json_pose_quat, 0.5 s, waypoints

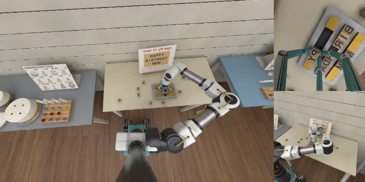R 501 -249 32, 4 1 -100, -99 -10 -4, 22, tips 0 -34 200, 8 5 200, -8 5 200. Base. Camera 115 -8 920, 36 1 -93, 1 -100 -1
{"arm": {"position": [0.501, -0.249, 0.032], "rotation": [0.016, -0.742, 0.670, -0.012], "gripper": 0.022, "thumb": [0.000, -0.034, 0.200], "index": [0.008, 0.005, 0.200], "middle": [-0.008, 0.005, 0.200]}, "base": [0.000, 0.000, 0.000]}

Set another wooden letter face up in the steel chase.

{"arm": {"position": [0.500, -0.249, 0.032], "rotation": [0.020, -0.742, 0.670, -0.016], "gripper": 0.028, "thumb": [0.000, -0.038, 0.200], "index": [0.010, 0.006, 0.200], "middle": [-0.009, 0.006, 0.200]}}
